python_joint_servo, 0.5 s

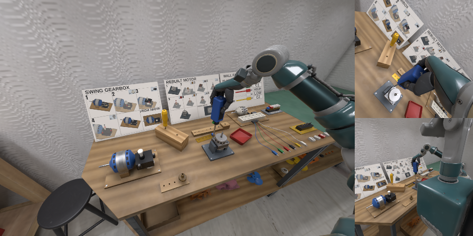R joints 95 67 -65 101 92 -80 8, 538 -260 1105, 2 1 -100, 89 46 2, 34, tips 24 23 124, 20 73 126, 3 72 125, -12 60 120, -27 67 109. Torso joints 626. Base. Head -9 36. Camera 140 -19 1363, 80 -12 -59, -16 -99 0
arm.servo_j([1.650, 1.169, -1.133, 1.766, 1.613, -1.401, 0.139])
arm.gripper.move(0.034)
arm.move_thumb(0.024, 0.023, 0.124)
arm.move_index(0.020, 0.073, 0.126)
arm.move_middle(0.003, 0.072, 0.125)
arm.move_ring(-0.012, 0.060, 0.120)
arm.move_little(-0.027, 0.067, 0.109)
torso.move(0.626)
base.move(0.000, 0.000, 0.000)
head.move(-0.157, 0.628)

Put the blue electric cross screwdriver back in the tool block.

arm.servo_j([1.685, 1.173, -1.179, 1.747, 1.662, -1.384, 0.074])
arm.gripper.move(0.020)
arm.move_thumb(0.018, 0.059, 0.110)
arm.move_index(0.020, 0.048, 0.119)
arm.move_middle(0.004, 0.059, 0.121)
arm.move_ring(-0.011, 0.061, 0.120)
